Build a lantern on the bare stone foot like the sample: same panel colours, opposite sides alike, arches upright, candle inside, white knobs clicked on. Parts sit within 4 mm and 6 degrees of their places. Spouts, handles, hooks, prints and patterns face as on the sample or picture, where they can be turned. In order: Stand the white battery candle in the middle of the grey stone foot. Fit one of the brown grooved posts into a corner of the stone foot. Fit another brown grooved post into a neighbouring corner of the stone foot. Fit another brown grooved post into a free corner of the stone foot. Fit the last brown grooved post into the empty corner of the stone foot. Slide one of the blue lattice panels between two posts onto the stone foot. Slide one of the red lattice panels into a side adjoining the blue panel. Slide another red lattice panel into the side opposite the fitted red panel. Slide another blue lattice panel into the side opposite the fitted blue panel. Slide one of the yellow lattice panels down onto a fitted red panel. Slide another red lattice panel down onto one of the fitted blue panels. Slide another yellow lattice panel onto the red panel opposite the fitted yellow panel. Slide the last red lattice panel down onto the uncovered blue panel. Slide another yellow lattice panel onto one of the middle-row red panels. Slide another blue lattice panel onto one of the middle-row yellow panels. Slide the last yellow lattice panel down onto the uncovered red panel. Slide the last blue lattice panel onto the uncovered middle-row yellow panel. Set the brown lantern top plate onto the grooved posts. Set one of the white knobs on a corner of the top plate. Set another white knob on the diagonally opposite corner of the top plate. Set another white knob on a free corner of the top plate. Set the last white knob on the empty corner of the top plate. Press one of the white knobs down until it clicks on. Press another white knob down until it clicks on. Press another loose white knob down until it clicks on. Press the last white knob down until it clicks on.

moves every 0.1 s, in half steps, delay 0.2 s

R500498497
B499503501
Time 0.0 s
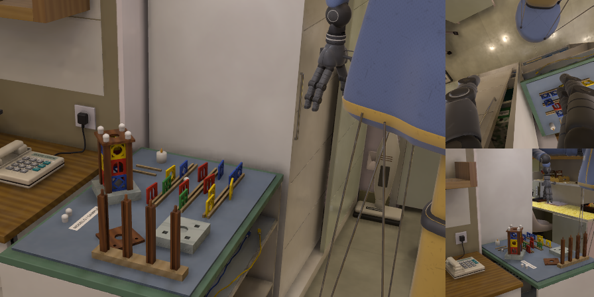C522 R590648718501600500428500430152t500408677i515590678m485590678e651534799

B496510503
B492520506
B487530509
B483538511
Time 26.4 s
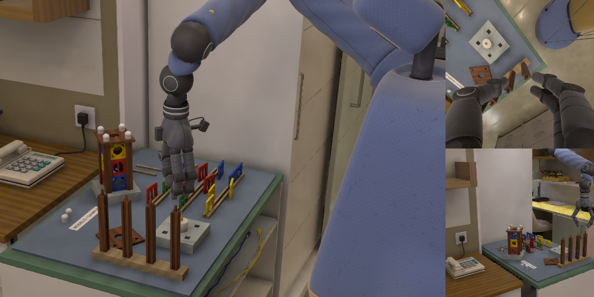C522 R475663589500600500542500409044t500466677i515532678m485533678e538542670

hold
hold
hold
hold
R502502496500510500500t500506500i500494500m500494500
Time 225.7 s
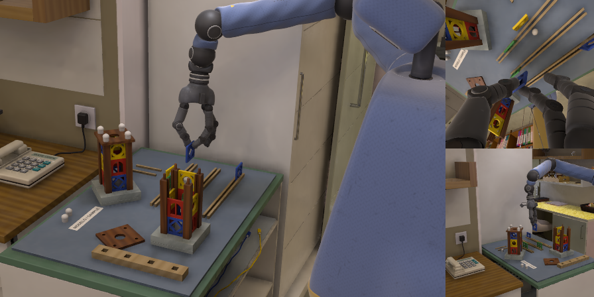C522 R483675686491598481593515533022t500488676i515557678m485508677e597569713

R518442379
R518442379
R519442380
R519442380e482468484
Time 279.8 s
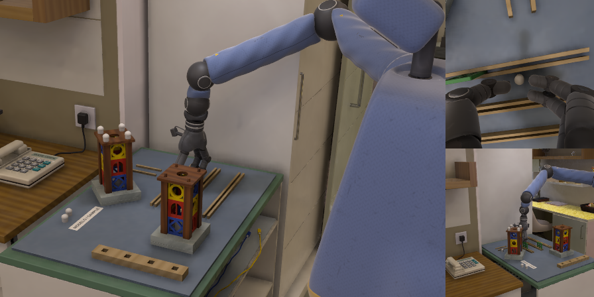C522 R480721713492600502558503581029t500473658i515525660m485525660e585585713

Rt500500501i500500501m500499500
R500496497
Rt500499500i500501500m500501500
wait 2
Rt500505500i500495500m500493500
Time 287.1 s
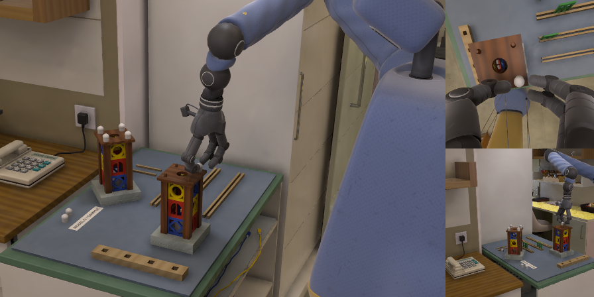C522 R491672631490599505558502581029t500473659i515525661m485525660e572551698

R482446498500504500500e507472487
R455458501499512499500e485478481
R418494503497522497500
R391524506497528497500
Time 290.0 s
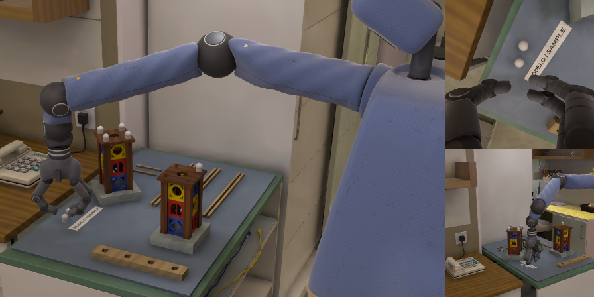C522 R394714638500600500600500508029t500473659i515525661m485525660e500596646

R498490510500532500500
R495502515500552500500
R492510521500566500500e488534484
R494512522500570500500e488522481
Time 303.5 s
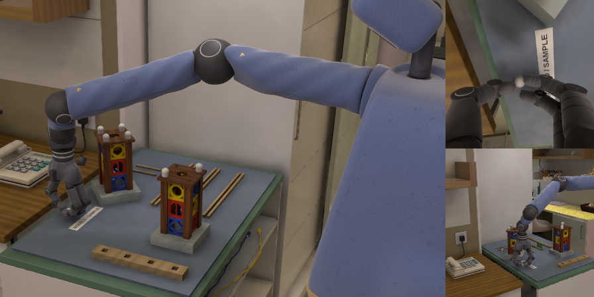C522 R393723654500600500581500442008t500482658i515515660m485510657e498600644

R511422495500502500500
R524404491500504500500t500501499
R540400487500504500500
R561404484499508499500m500501500
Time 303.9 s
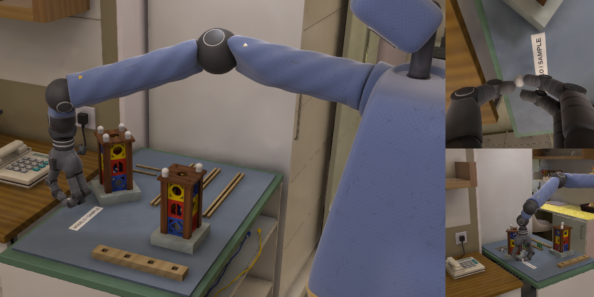C522 R393714654500600500581500441009t500482659i515515661m485511659e501592647

R581414478499510499500t500501499e562426563
R600430475499512499500i500498499
R611442470499514499500
R618450468499516496500m500501501
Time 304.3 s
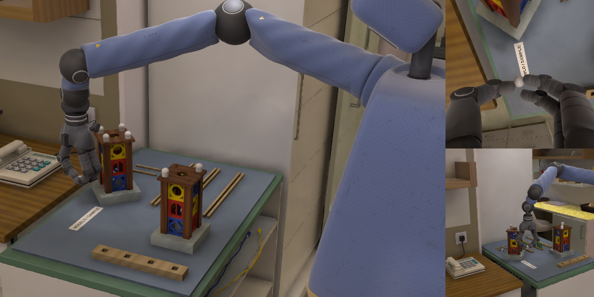C522 R406692651499600501578501437010t500481659i515514661m485512659e513575660

R618454468499516496500e575460559
R619454466497516497500e578438545
R620454464497516497500e575442539
R621454466499516496500t500501500e575460542
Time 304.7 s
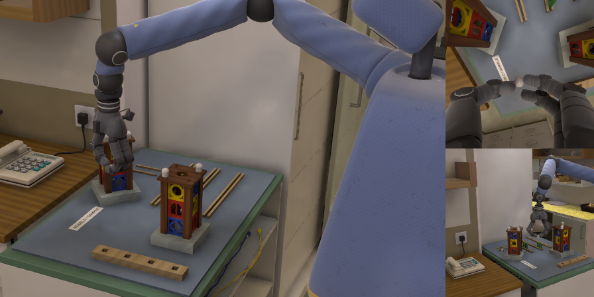C522 R427682646499600501571501430010t500481659i515514661m485513660e531563676

R617458470499516496500e572476542
R601462473497514497500e564478533
R583470477499510496500e553468519
R557478482499506496500e534466504
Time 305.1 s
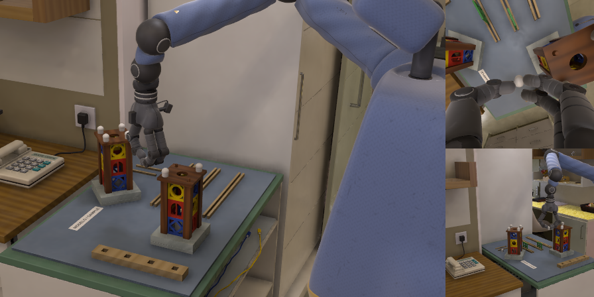C522 R455671639499600501561501421010t500481659i515514661m485513660e549552685

R534486487499504496500e520474498
R517492492e509486497
R507496496499502499500
hold
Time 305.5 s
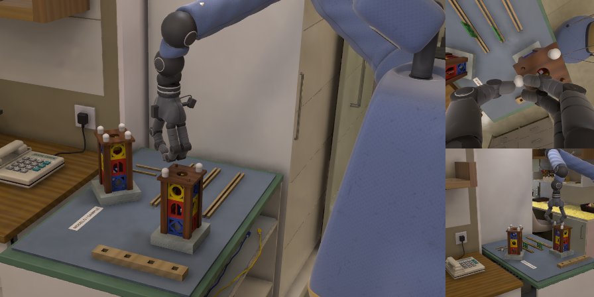C522 R468666636500600501557501418010t500481659i515514661m485513660e558545687

hold
hold
hold
hold
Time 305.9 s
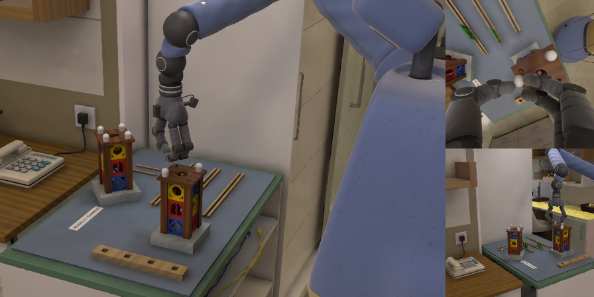C522 R470666635501600500556500417010t500481659i515514661m485513660e558544687

hold
R499498496
hold
hold
hold
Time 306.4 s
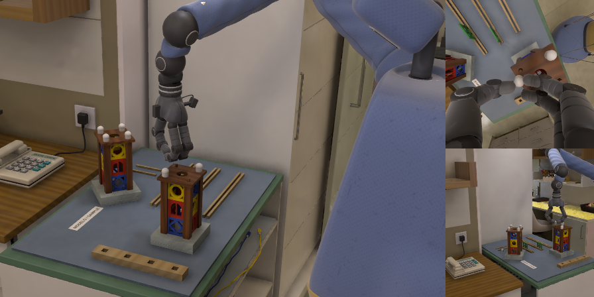C522 R469666635501600500556499417010t500481659i515514661m485513660e558544687

R508502500496500498500
R515506505493500498500
R514510506493500498500
R510512505494500500500
R504510499
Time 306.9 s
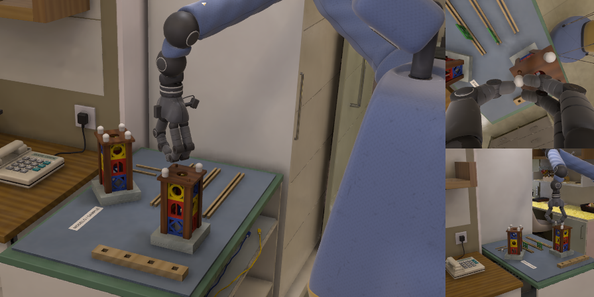C522 R470667635501600498556497417010t500481659i515514661m485513660e560546689

R502508496
R502508496
R500510497
R500508497
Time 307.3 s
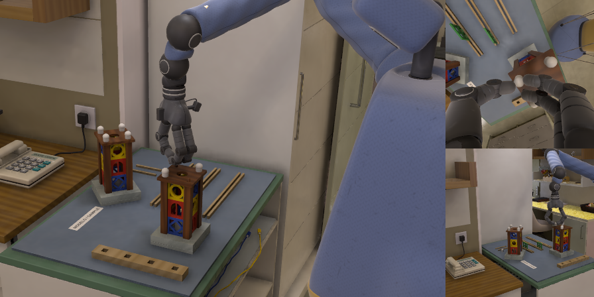C522 R472670636502600494556495417010t500481659i515514660m485513660e561548691

hold
hold
Ri500499499
Rt500501500i500499500
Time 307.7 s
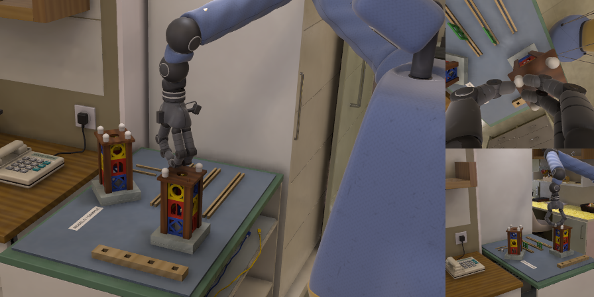C522 R472671636502600494556495417010t500481659i515514661m485513660e561550692

Rt500499500i500501500m500501500
Rt500497500i500502500m500503500
Rt500496500i500504500m500504500
Rt500495500i500505500m500505500
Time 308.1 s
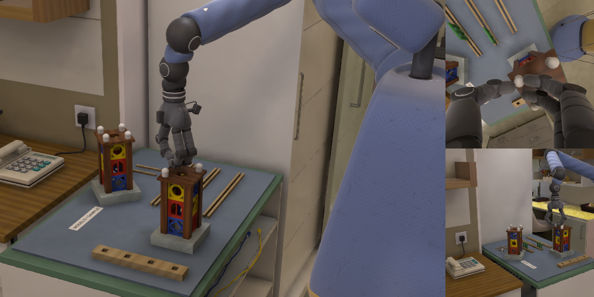C522 R472671636502600495556495417010t500481659i515515661m485513660e561550692

Rt500494500i500509500m500509500
Rt500496500
hold
hold
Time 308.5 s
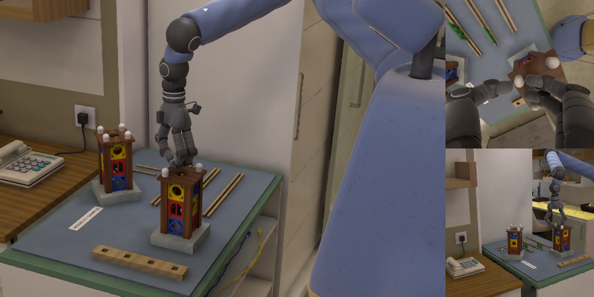C522 R472671636502600495556495417022t500476659i515520661m485519660e561550692

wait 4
R501496499
R501486499
R500472497
R500448497e510472490
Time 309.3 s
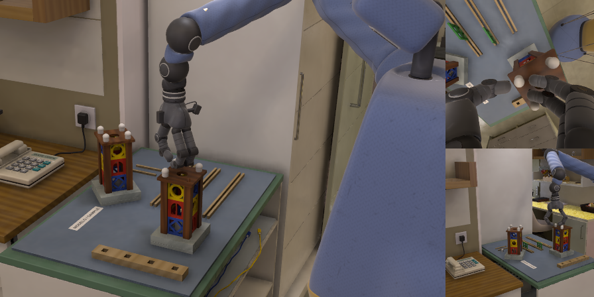C522 R472671636502600495556495417029t500473659i515525661m485524660e561550692

R500428497e516460485
R497408500e520454484
R496400507501498499500e522452482
R492398515501496499500e520450478
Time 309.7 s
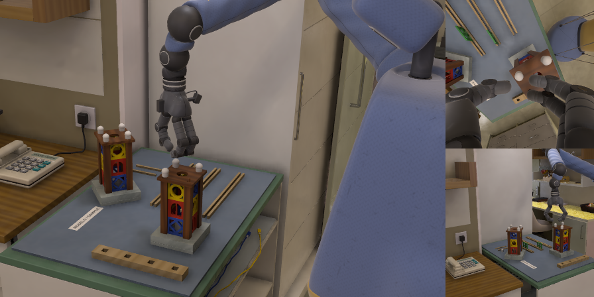C522 R472664637502600495556495417029t500473659i515525661m485524660e564543690

R487400524500494500500e519448474
R481404535500492500500e520428457
R473410547503490500500e511430451
R464424564503488500500e498456460
